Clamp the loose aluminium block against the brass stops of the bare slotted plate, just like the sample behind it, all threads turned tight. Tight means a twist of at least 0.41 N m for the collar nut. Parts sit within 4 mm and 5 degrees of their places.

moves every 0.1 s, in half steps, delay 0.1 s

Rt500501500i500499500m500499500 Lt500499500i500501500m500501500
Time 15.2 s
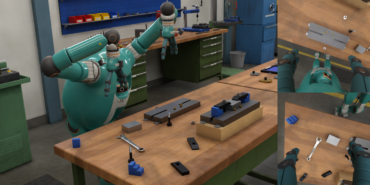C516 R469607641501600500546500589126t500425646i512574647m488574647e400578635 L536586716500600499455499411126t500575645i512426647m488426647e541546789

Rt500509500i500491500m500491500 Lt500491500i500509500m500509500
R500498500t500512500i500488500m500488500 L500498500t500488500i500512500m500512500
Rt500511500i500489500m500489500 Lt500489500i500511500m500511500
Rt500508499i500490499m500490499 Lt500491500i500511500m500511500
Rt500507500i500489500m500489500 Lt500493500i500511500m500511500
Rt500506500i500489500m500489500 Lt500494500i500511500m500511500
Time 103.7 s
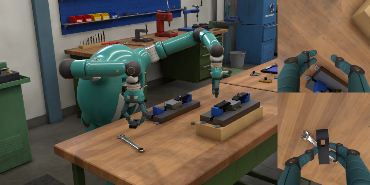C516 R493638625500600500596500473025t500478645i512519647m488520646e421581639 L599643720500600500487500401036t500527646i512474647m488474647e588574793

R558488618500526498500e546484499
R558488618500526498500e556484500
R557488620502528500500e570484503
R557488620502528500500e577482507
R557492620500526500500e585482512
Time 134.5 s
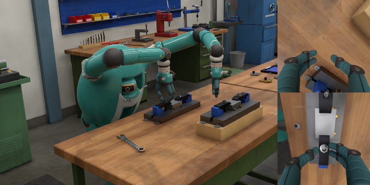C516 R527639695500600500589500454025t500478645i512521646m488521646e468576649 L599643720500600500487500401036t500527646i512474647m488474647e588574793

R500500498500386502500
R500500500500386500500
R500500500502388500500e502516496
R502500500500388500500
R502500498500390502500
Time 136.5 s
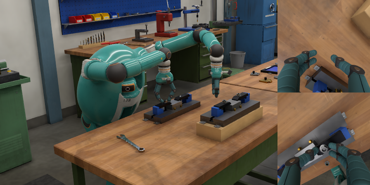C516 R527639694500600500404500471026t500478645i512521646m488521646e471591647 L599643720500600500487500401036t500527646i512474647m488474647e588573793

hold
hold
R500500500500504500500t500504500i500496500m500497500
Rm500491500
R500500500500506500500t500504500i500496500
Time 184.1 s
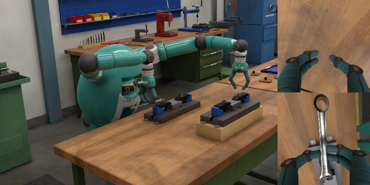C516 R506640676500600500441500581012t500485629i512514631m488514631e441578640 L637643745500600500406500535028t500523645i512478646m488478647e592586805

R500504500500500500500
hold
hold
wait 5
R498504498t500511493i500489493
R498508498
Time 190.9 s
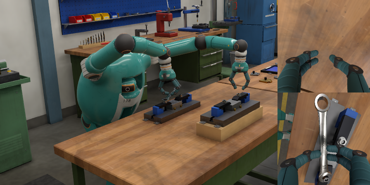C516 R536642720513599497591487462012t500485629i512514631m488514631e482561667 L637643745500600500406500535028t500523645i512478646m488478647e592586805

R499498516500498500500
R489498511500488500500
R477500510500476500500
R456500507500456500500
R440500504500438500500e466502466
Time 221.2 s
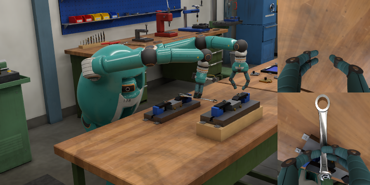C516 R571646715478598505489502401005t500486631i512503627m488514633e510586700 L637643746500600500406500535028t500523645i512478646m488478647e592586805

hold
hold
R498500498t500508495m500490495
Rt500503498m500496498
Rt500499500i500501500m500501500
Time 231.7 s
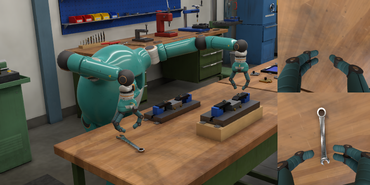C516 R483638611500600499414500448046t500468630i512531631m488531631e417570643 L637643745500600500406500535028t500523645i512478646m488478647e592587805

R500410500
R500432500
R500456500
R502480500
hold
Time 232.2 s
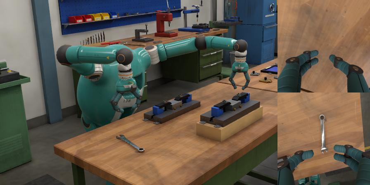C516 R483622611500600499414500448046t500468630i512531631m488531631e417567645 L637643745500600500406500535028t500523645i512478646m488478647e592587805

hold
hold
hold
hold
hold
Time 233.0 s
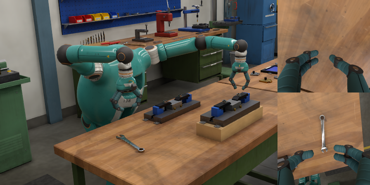C516 R484622611500600499414500448046t500468630i512531631m488531631e417567645 L637643745500600500406500535028t500523645i512478646m488478647e592587805

done
